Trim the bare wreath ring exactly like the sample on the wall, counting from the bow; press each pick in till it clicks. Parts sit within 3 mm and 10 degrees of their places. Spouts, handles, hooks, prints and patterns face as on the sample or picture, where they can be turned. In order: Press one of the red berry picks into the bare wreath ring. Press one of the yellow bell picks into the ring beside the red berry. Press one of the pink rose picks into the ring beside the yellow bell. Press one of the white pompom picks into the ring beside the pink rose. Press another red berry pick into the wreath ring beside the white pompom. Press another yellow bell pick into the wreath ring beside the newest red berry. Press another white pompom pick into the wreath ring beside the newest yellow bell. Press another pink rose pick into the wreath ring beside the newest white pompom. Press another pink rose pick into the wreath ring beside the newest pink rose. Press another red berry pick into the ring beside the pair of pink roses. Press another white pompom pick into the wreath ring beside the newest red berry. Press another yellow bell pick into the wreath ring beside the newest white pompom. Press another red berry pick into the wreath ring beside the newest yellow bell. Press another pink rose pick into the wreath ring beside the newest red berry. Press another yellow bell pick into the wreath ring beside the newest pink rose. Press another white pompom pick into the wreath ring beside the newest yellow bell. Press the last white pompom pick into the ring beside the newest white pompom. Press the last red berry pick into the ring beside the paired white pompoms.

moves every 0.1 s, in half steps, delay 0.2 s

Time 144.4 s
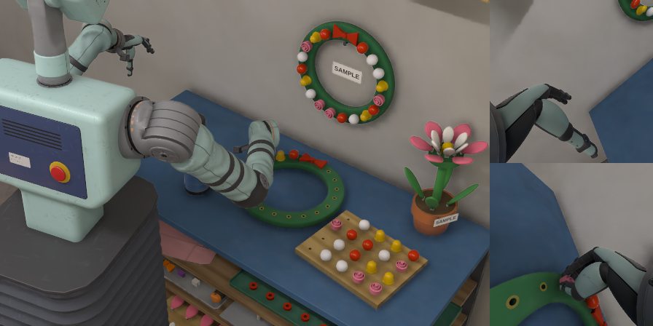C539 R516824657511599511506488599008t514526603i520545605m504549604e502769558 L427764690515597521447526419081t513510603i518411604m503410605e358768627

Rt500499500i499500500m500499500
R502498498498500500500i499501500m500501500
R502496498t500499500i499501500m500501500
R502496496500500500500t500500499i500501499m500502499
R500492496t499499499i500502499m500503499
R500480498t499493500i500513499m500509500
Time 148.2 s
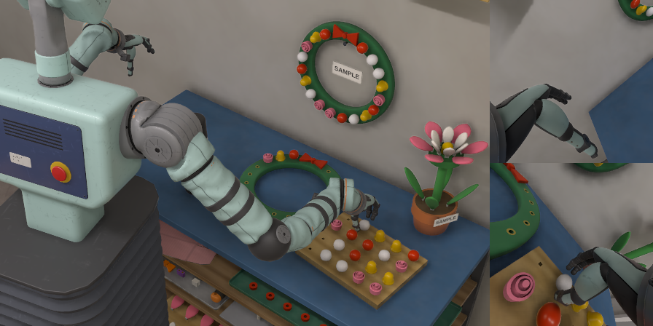C539 R577825588514599501570489571037t513514605i520563605m505563605e511766515 L428764690514597521447526419081t513510603i518411604m503410605e358768627

Rt500504500i500495500m500495500
Rt500504500i500495500m500495500
Rt500504500i500495500m500495500
Rt500505500i500495500m500495500
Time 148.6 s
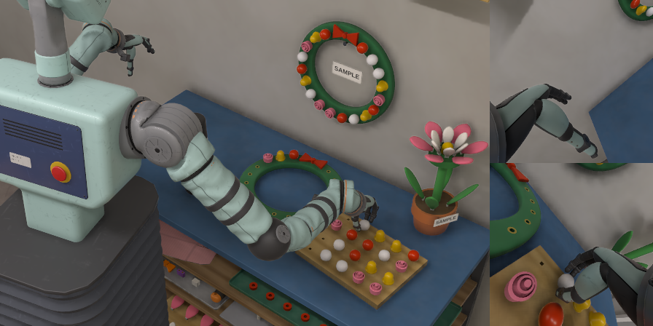C539 R578825588514599501570489571027t513518605i520557605m505558605e511766515 L428764690514597521447526419081t513510603i518411604m503410605e358768627

Rt499500500i500495500m500499500
R496494498i500495500m500501500
R496488498t500506499i500499500m500497499
R498476498t502516496i499496498m500493497
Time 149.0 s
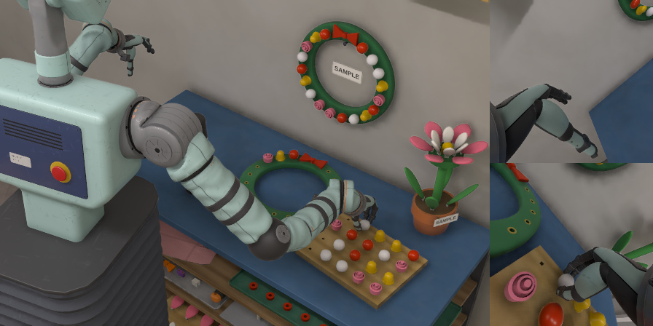C539 R577825588514599501570489571023t512518605i520553606m506556606e511766515 L428764690514597521447526419081t513510603i518411604m503410605e358768627

R496464500t502519495i499494498m499491497
R488450508500490500500i499493497
R475438521500480500500i499492498m499491497
R451448541500476500500t501516495i499491497
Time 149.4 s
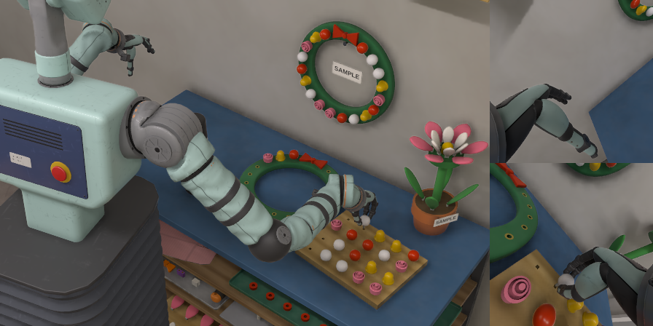C539 R576818589514599502568489573018t513523604i520552605m505554605e512764512 L428764690514597521447526419081t513510603i518411604m503410605e358768627

R432464560500474500500t501518494m500490496
R422476570500472500500t502521493i499491496m500490496
R418486572500472500500
R420492570502472500500t501521493i498490497m500490496
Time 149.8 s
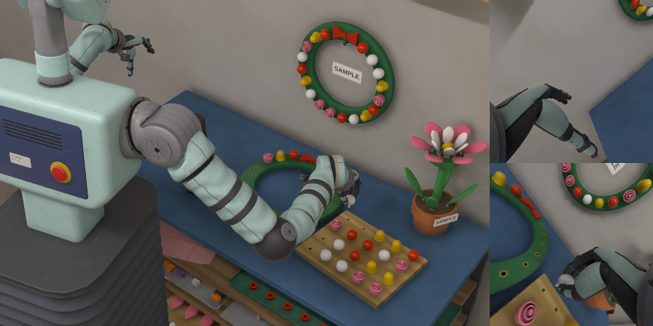C539 R563810601514599504552489585015t513524604i520551605m505553605e514763513 L428764690514597521447526419081t513510603i518411604m503410605e358768627

R420496570502470500500
R420496570500470500500
R418496570500472500500
R418496572500472502500
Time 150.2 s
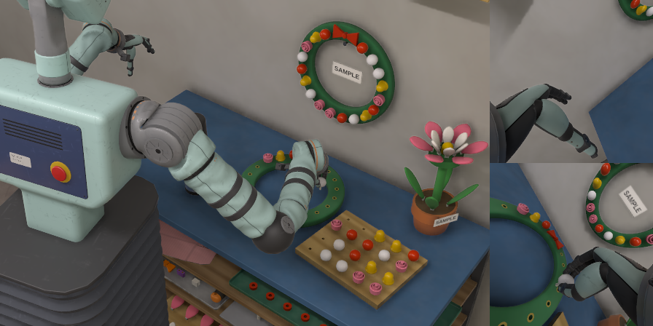C539 R546810617513599507532489594014t513524604i520550605m506552605e513765521 L428764690514597521447526419081t513510603i518411604m503410605e358768627

R420496572500472502500
R422496570500472500500
R420498570502472500500
R420502570502472500500e482508567
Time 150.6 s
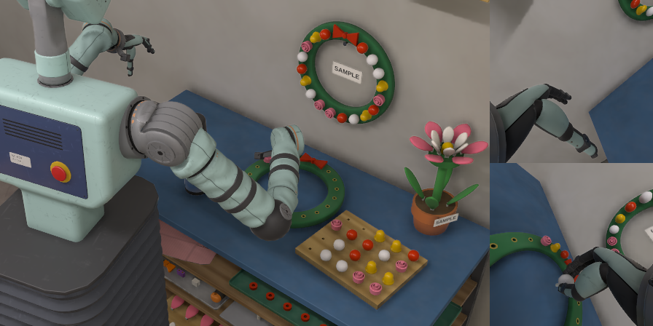C539 R528810633511599509512489599014t513524604i520550605m506552605e512767533 L428764690514597521447526419081t513510603i518411604m503410605e358768626

R422508568500472500500
R437518554500476500500
R455524537500480502500
R477522519500486502500
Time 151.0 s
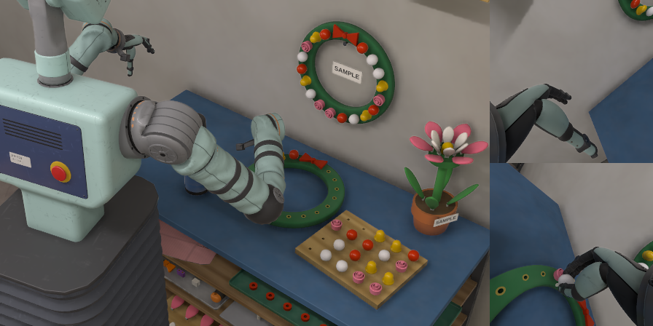C539 R512813648510599512492489599014t513524604i520550605m506552605e508768547 L428764690514597521447526419081t513510603i518411604m503410605e358768626

R492516504502494500500
R498508498502498500500
hold
R500496498
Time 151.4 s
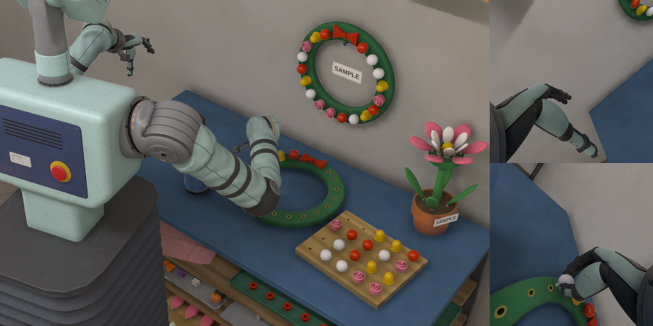C539 R509817650508599513485489598014t513524604i520550605m506552605e507768550 L428764690515597521447526419081t513510603i518411604m503410605e358768626

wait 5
R498502496
R498506496
R498508496
R498508498
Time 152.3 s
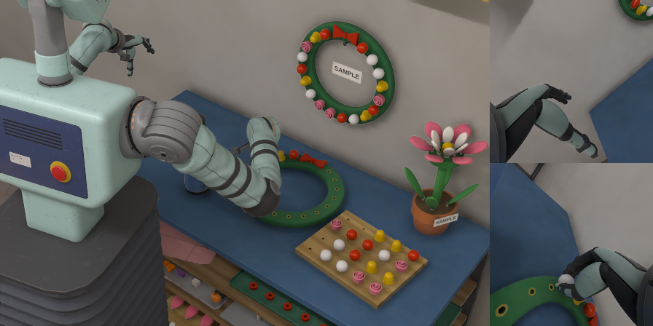C539 R509818650508599513485489598014t513524604i520550605m506552605e507768550 L428764690515597521447526419081t513510603i518411604m503410605e358768626

R500508502
R500508502
R498508500
R498508498
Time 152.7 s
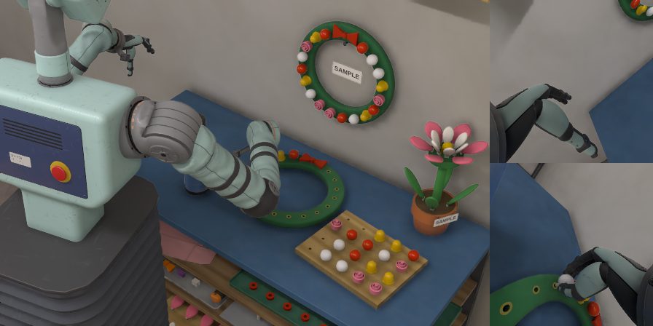C539 R509820650508599513485489598014t513524604i520550605m506552605e507768550 L428764690515597521447526419081t513510603i518411604m503410605e358768626

hold
hold
hold
hold
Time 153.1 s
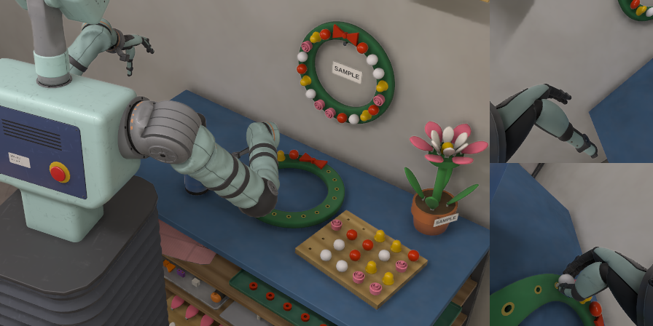C539 R509822650508599513485489598014t513525604i520550605m506552605e506768550 L427764689515597521447526419081t513510603i518411604m503410605e358768626

R498496498t502524491i498488495m499488495
R498502498t504536481i497482491m498482491
R500506500t505538479i497481490m498481490
R500508500t505539478i497480490m497480489
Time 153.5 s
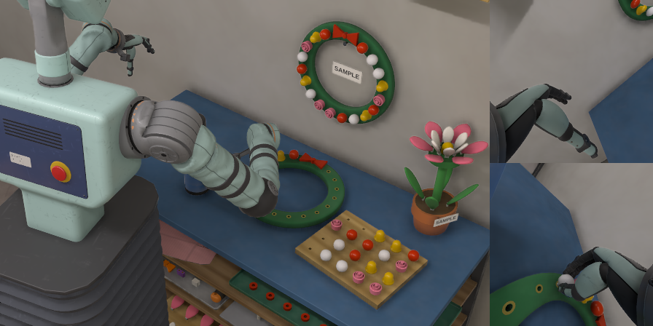C539 R509822650508599513485489598014t513525604i519550605m506552605e506769550 L428764690515597521447526419081t513510603i518411604m503410605e358768626

R498508498
R498510498i497481491
R500512500
R500514500
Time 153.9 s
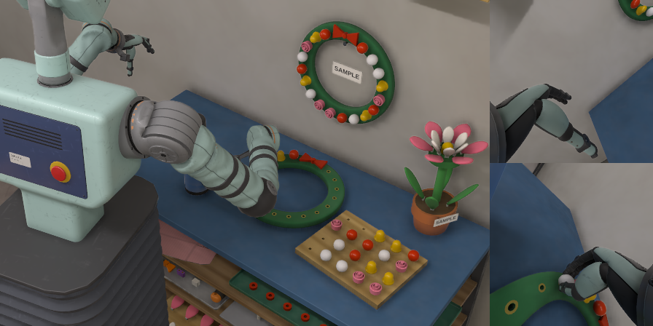C539 R509824650508599513485488598011t513526604i520549604m506551604e506769551 L427764689515597522447526419081t513510603i518411604m503410605e358768626

R500520500
R502524500
R502500500
hold
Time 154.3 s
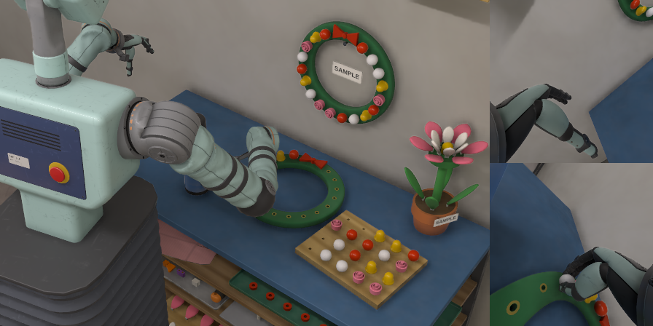C539 R509824650508599513485488598011t513526604i519548604m506550604e505769552 L427764689515597522447526420081t513510603i518411604m503410605e358768627

hold
hold
hold
R500502500
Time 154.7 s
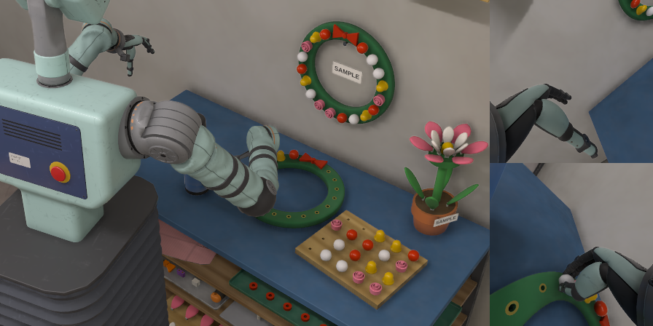C539 R509824650508599513485489598012t513525604i519548604m506550604e506769551 L427764690515597521447526419081t513510603i518411604m503410605e358768627

Rt504533484i498485494m499485493
R500500498t501514496i499494498m499494498
Rt500499500i499500500m499500500
R498500498i499501500m498501500
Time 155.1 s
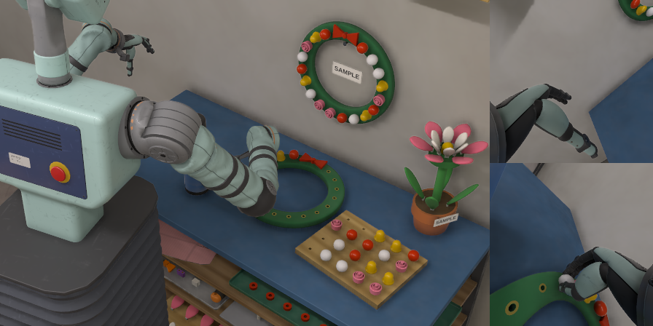C539 R509824650508599513485488598012t514525604i521549605m508551605e506769551 L428764690515597521447526419081t513510603i518411604m503410605e358768627

R500496498t500499499i499501499m499501499
R500484498t500500499i500502499m500502499
R502470496500502500500t500497500i500505500m500504500
R512456484500510500500t499492500i500512500m500511500
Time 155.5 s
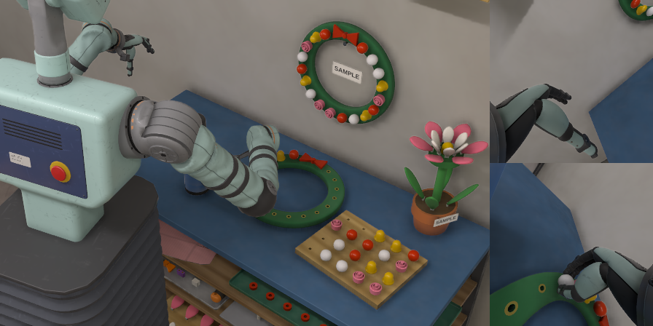C539 R509823650508599513485489598019t513521604i519552604m506554605e506769551 L427764690515597521447526419081t513510603i518411604m503410605e358768627

R523450467500518500500t499487501i500516501m500515501
R539460447500524500500t500488500i500514500m500513500
R556474428500528500500t500493500i500509500
R564486420500528500500
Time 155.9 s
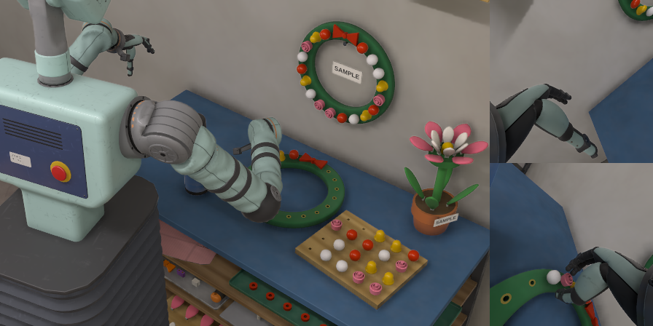C539 R514814644510599511497489599044t513511604i519567605m506567605e508769543 L428764690515597521447526419081t513510603i518411604m503410605e358768626

R564494420500528500500
R564496420500530500500
R564496420500530500500
R564498420500528500500
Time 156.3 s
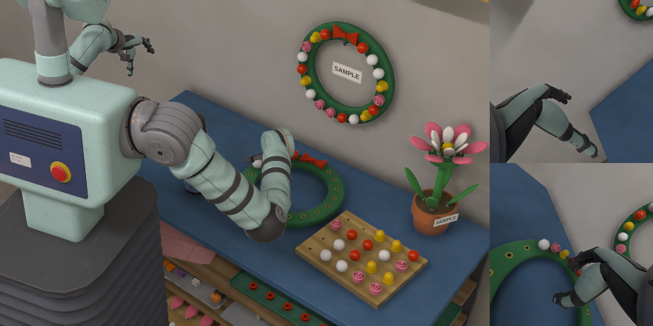C539 R529812626511599509519488597050t513508604i520571605m506570605e510769527 L428764690515597521447526419081t513510603i518411604m503410605e358768626

R564498420500528498500
R564498418500528498500
R564498420500528500500
R564500420498528500500
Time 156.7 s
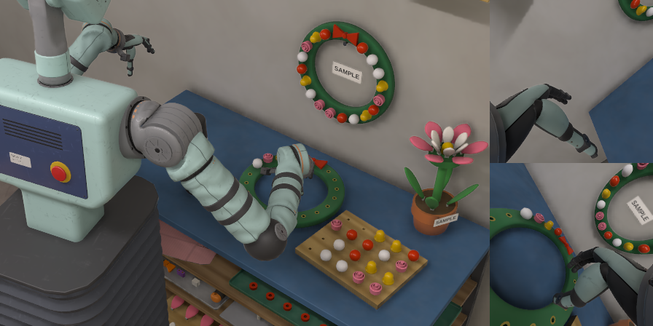C539 R544812608513599507540488591050t513508604i520571605m506570605e509767513 L428764690515597521447526419081t513510603i518411604m503410605e358768627

R564500420498528500500e489496462
R564502420500528498500e487496468
R562508422500530498500
R552514435498526500500
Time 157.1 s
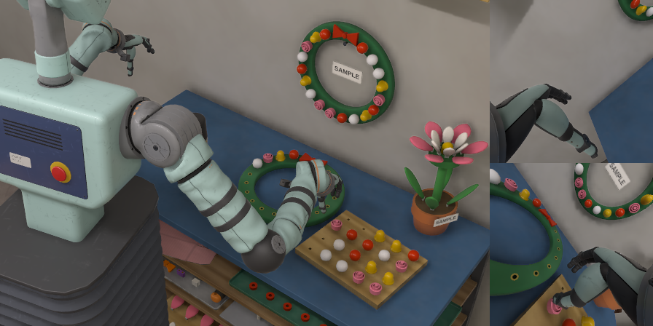C539 R558813591514599504558488580050t513508604i520571605m506570605e507765504 L428764690515597521447526419081t513510603i518411604m503410605e358768627

R539518451498522500500
R521518471500516498500
R508514488500510498500
R502506496
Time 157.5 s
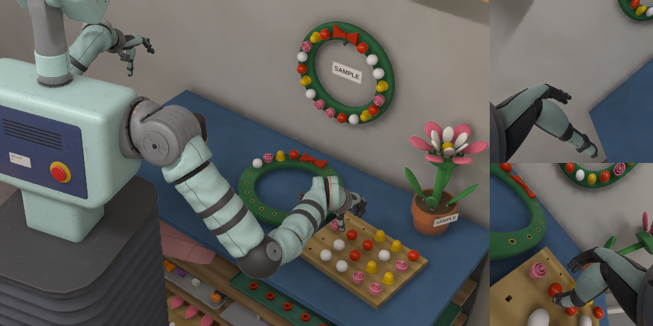C539 R568817580514599501571489570050t513508604i520571605m506570605e505765501 L428764689514597521447526419081t513510603i518411604m503410605e358768626

R498500498
hold
hold
R498508500t500504500i500497500m499498500
R498520500t500506500i500494500m499495500
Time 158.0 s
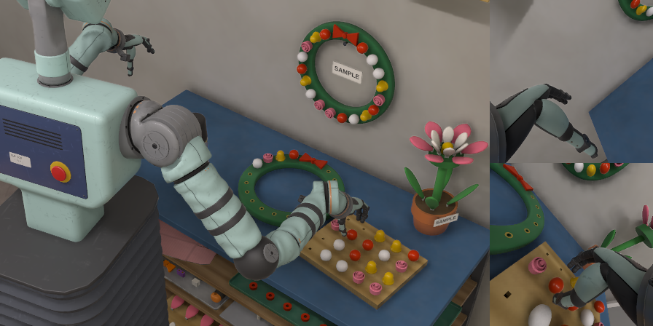C539 R568819579515599501572489568050t513508604i520571605m506570605e504766502 L428764690514597521447526419081t513510603i518411604m503410605e358768626

R498524500t500506500
R498520498500502500500t500505500i500495500m500496500
R498512498t500504500i500496500m500496500
R498504500t500504500i500496500m500496500
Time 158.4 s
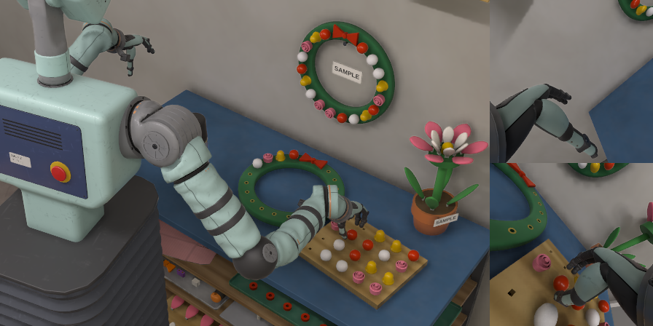C539 R568823579515599501572489568040t513513604i519565605m505566605e503768504 L428764690514597521447526419081t513510603i518411604m503410605e358768626

R498500500i501496500m500496500
Rt500504500i501496500m500496500
Ri500496500m500496500
Rt500504500i500496500m500496500
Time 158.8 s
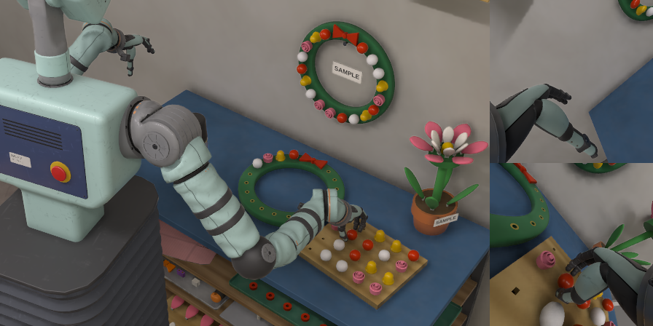C539 R568825579515599501573489568032t513517604i520561605m505562605e503768504 L428764690514597521447526419081t513510603i518411604m503410605e358768626

Rt500504500i500496500m500496500
Rt500504500i500496500m500496500
R498492498t500499500i500498500m500498500
R498488498t500507498i499498499m500498499
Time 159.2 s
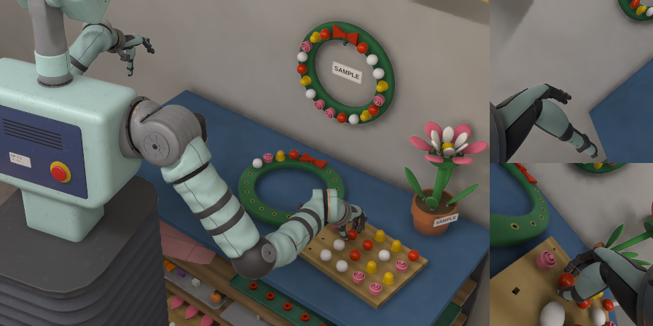C539 R568825579515599501573489568024t513520604i520556605m505557605e503768504 L428764690514597521447526419081t513510603i518411604m503410605e358768626

R498478500t501516495i499494498m500494497
R496464500500498500500t502523492i498491497m500491496
R496444508500488500500t502521494
R494428518500478500500i499490497m500490497
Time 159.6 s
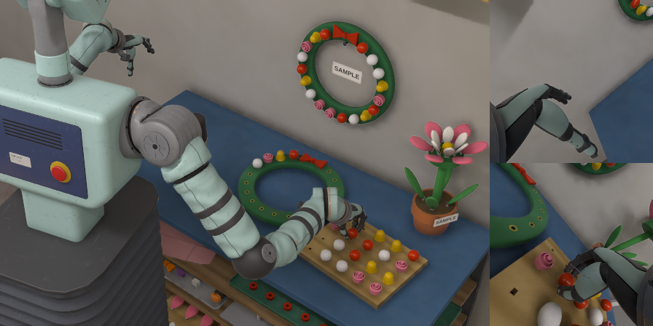C539 R568822579515599501573489568021t513522604i520556605m505556604e504767503 L428764690514597521447526419081t513510603i518411604m503410605e358768626

R487418538500472500500
R482414557500468500500t501519494
R476418567500466500500m500490496
R472424573500468500500
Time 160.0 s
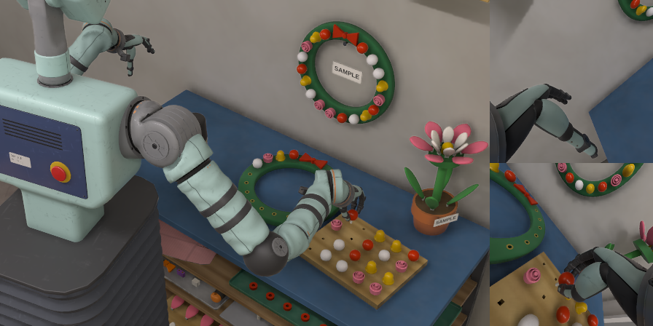C539 R566807586515599503560489579020t513523604i521555605m505557605e513758501 L428764689514597522447526419081t513510603i518411604m503410605e358768626

R464432577500468500500
R458438579502466500500
R452448581502466500500
R444460582500468502500
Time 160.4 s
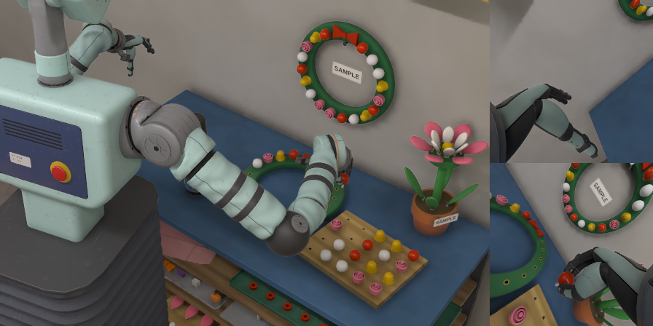C539 R560791602514599506538489592020t513523604i521555605m505557605e523751510 L428764690514597521447526419081t513510603i518411604m503410605e358768626

R434474580500468502500
R424488576502468500500
R418504570502466500500e492524560
R416518562500466500500
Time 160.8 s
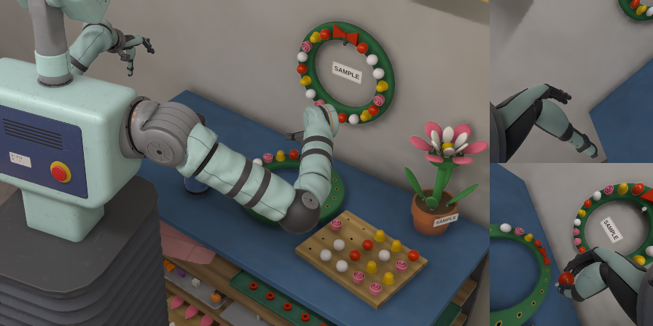C539 R547785620512599509514489598020t513523604i521555605m505557605e526750523 L428764690514597521447526419081t513510603i518411604m503410605e358768626

R415530552500468500500
R413540544502468502500
R415552536502468502500
R419560530500468500500
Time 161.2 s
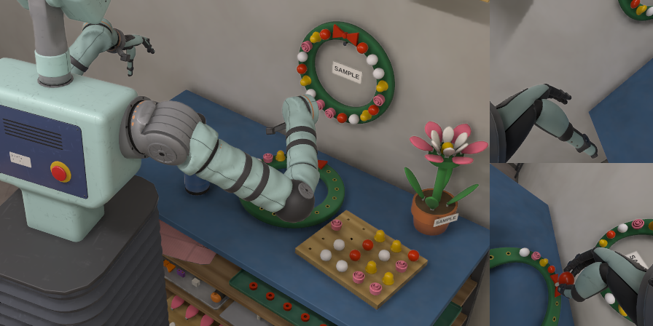C539 R529791633509599512489489599020t513523604i521555605m505557605e522756534 L428764690514597521447526419081t513510603i518411604m503410605e358768626

R423566524500468500500
R428568518500468500500
R442562514500470500500e469526529
R460552507502476500500
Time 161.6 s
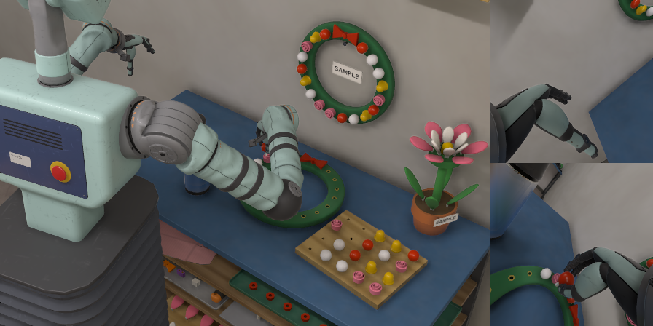C539 R511805640505599513466489593020t513523604i521555605m505557605e516762541 L428764690514597521447526419081t513510603i518411604m503410605e358768626

R480536503502484500500
R492520498500492500500
R498508498
R500500498
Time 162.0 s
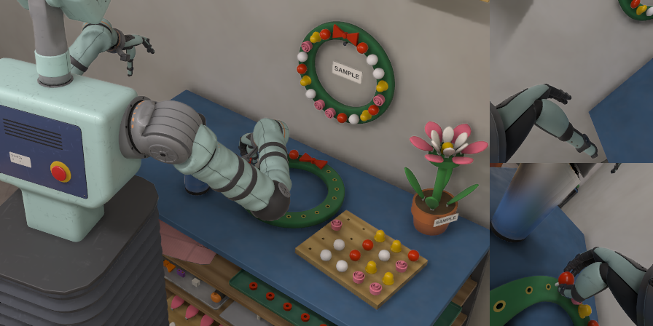C539 R504816642503599515451489587020t513523604i521555605m505557605e512765544 L428764690515597521447526419081t513510603i518411604m503410605e358768626

hold
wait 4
R498502498
R498508498
R498510500
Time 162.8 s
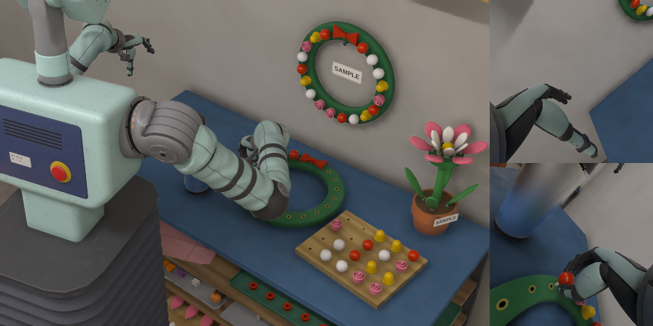C539 R504817642503599515451489586020t513523604i521555605m505557605e512766545 L428764690515597521447526419081t513510603i518411604m503410605e358768626

R498508500
R498506502
R498508502
R498508500
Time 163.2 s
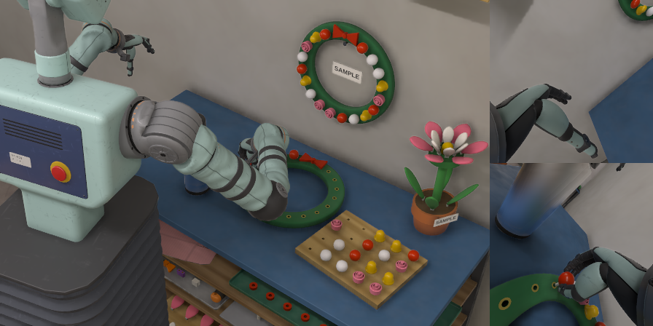C539 R504819642503599515451489586020t513523604i521555605m505557605e511766545 L428764690515597521447526419081t513510603i518411604m503410605e358768626

R498506498
hold
R500500498
hold
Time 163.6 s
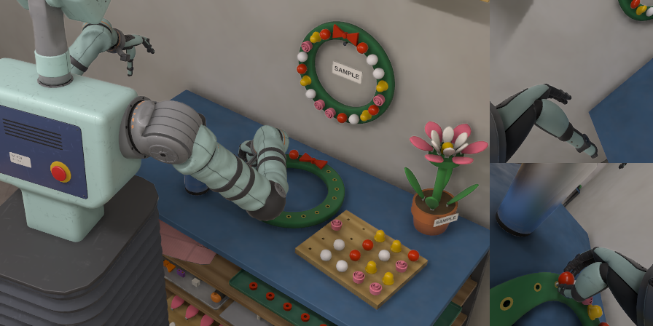C539 R504822642503599515451489586020t513523604i521555605m505556605e510767546 L428764690515597521447526419081t513510603i518411604m503410605e358768626

hold
Rt502523491i497487496m499487494
R498500498t504535483i496481493m499481491
R498506498t505537481i497480492m499480490
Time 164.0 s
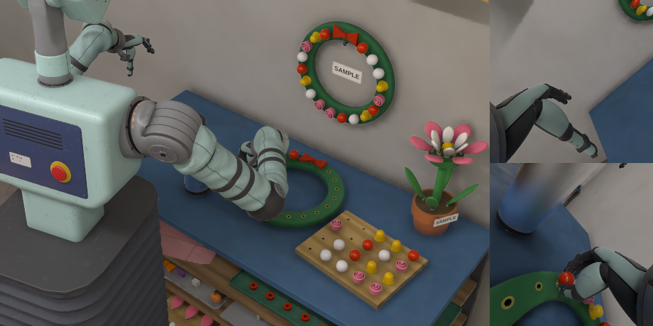C539 R504822642503599515451489586020t513523604i521555605m505556605e510767546 L428764690515597521447526419081t513510603i518411604m503410605e358768626

R498508500t505538480i497478492m499479490
R498508500
R498510500t505539479i496480492
R500512498
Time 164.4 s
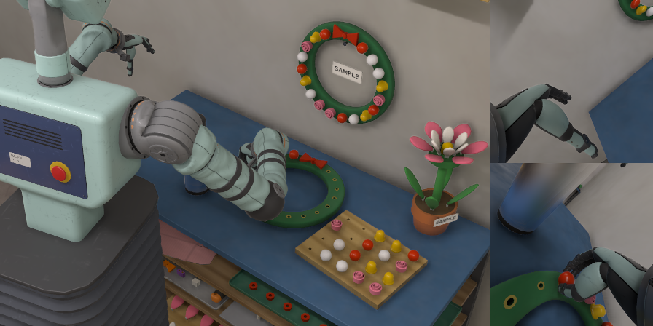C539 R504824642503599515451489586019t514523604i520554605m507555604e510767546 L428764690515597521447526419081t513510603i518411604m503410605e358768626

R498516498
R498520498
R500498500500500500500t505541478m496482492
R500498500498500500500
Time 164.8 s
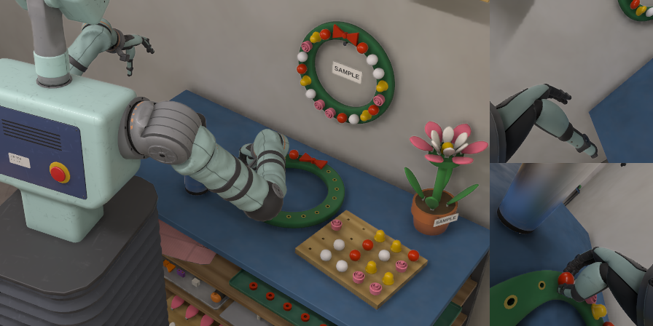C539 R504824642503599516451488586019t513522604i521553605m508554604e509767546 L427764689515597522447526420081t513510603i518411604m503410605e358768627

hold
hold
Rt506540478m503482491
hold
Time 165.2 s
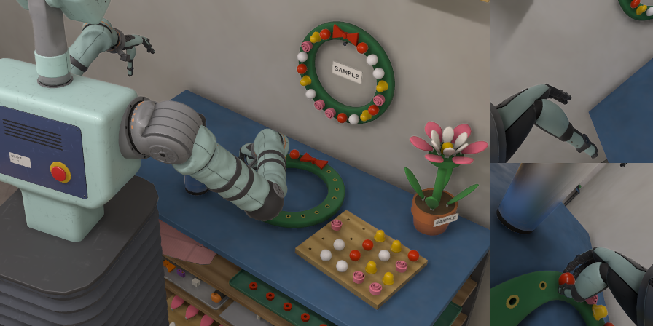C539 R504824642503599515451488586018t512523604i520553605m501554604e510767546 L428764690514597521447526419081t513510603i518411604m503410605e358768627

R498500496t504535483i498483493m501483492
R496500496t500517495i498493498m496492497
R496498496t498501500i499500500m495499500
R498496498t499499500i499501500m498501500
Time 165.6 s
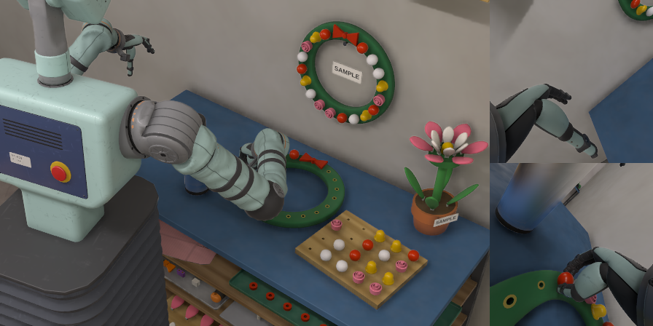C539 R504824642503599515451488587019t514522604i522553605m507555604e510767546 L428764690514597521447526419081t513510603i518411604m503410605e358768627

R500494498t500499500i499502500m498501500
R500484498t500499499i499502500m499502500
R500470498t500497499i499505500m499504500
R510458488500510498500t500491499i500511500m500511500
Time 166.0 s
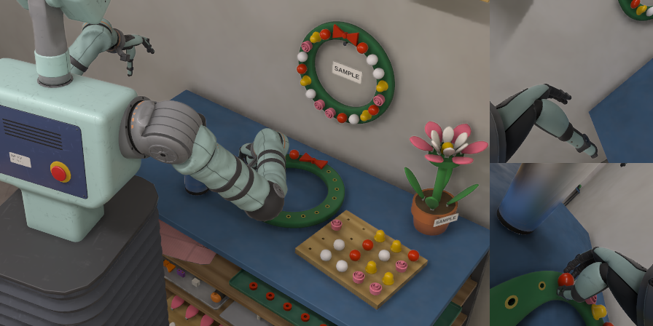C539 R504823642503599515451489587024t513519605i520556605m503556605e510767546 L428764690515597521447526419081t513510603i518411604m503410605e358768627

R527452475500522496500t500490500i500512500m502512500
R549460459500528494500t500493500i500508500m502508500
R566474444500530494500m502503500
R576486438500532494500
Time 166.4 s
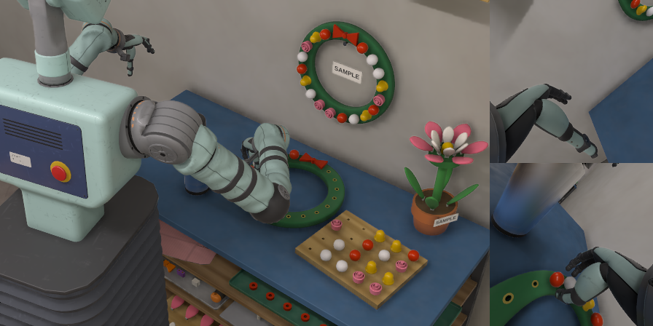C539 R509815638507599514461490591042t513512604i520566605m503567605e514765538 L428764690515597521447526419081t513510603i518411604m503410605e358768626

R580494438500532494500e502496442
R580496438500532494500
R578496436498534492500
R578498436498534492500
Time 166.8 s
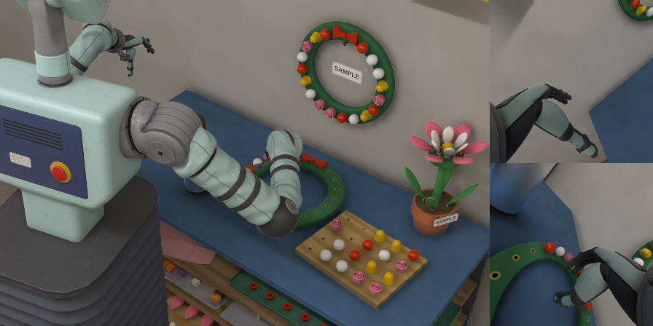C539 R526812625514598511483491598046t513510604i520568605m505568605e516763524 L428764690515597521447526419081t513510603i518411604m503410605e358768626

R578498438500532494500
R578498438500532494500
R578498436498532492500
R578496438498532492500
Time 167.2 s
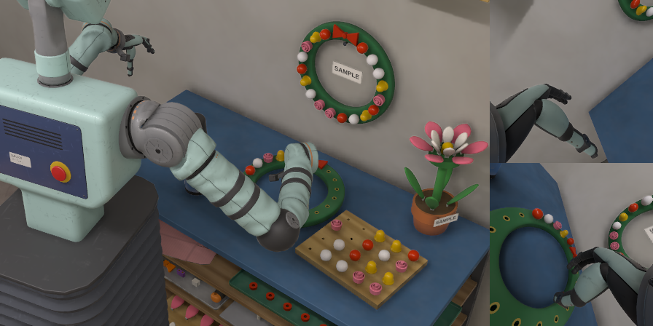C539 R544812611520598506508492599046t513510604i520568605m505568605e516761514 L428764690515597521447526419081t513510603i518411604m503410605e358768626

R580496438500534492500e487506480
R578498438500534492500
R578500438498534492500
R578504438498532492500
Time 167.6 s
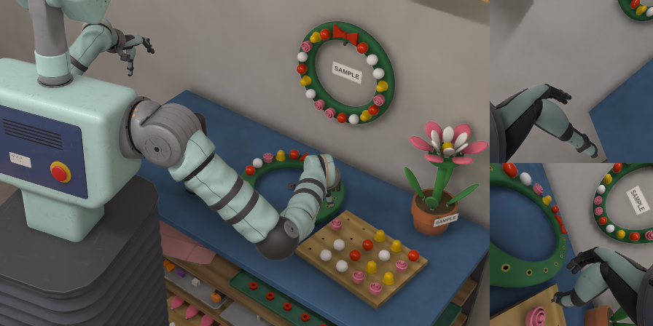C539 R562812597526597500532491594046t513510604i520568605m505568605e514761509 L428764690514597521447526419081t513510603i518411604m503410605e358768626

R576508440500532492500
R565512448500530494500
R549518461498526494500
R529518477498520494500
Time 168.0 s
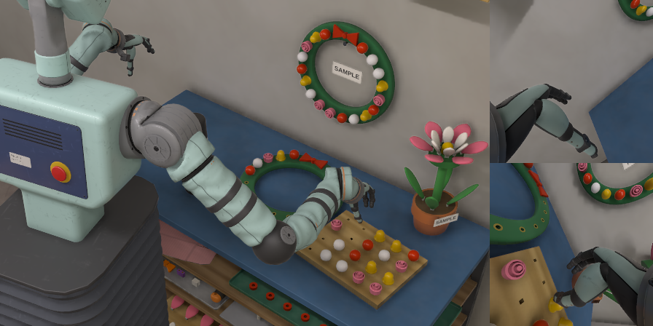C539 R580814583530595492554490584046t513510604i520568605m505568605e513762508 L428764689514597521447526419081t513510603i518411604m503410605e358768627

R512514492500512496500
R500508498500506498500
hold
hold
